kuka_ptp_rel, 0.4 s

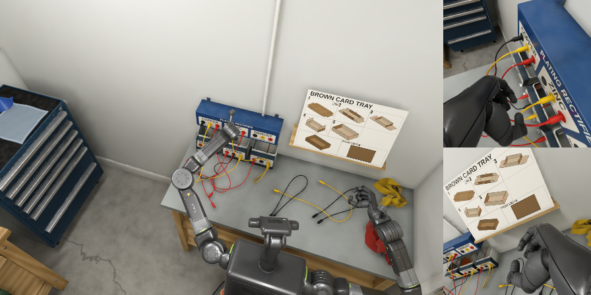R joints 147 89 -97 124 -77 54 -93, 425 -262 370, 31 85 -42, 94 -35 -1, 9, tips 17 29 106, 18 64 108, 6 43 74, -10 40 66, -22 39 59. L joints 129 44 -102 75 85 -93 130, 630 327 257, 44 -37 -82, -2 -91 40, 10, tips 17 -30 106, 17 -65 108, 6 -44 74, -10 -41 65, -21 -39 59. Torso joints 197. Base. Camera -366 38 1602, 56 19 -81, 31 -95 -1

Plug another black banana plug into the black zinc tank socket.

R: PTP_REL {A1 -0.06, A2 -0.06, A3 -0.05, A4 -0.07, A5 -0.02, A6 -0.07, A7 -0.03}
L: PTP_REL {A1 2.78, A2 6.03, A3 2.04, A4 11.68, A5 0.75, A6 -4.57, A7 5.10}
L: GRIP(9.9)
